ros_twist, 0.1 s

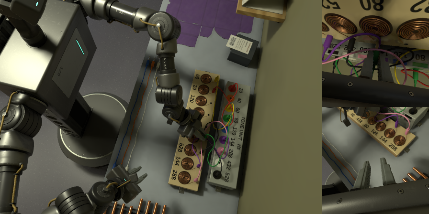R 478 -302 213, 38 55 -75, 82 -57 0, 22. L 678 -75 82, 72 -20 -66, 26 97 0, 11. Base. Camera 572 -389 1138, -9 35 -93, 97 26 0

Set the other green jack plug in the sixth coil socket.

right_twist: {linear: {x: 0.000, y: 0.000, z: 0.000}, angular: {x: 0.00, y: 0.00, z: 0.00}}
right_gripper: {position: 0.022}
left_twist: {linear: {x: 0.002, y: 0.000, z: -0.030}, angular: {x: 0.00, y: 0.00, z: 0.00}}
left_gripper: {position: 0.000}
cmd_vel: {linear: {x: 0.000, y: 0.000}, angular: {z: 0.00}}
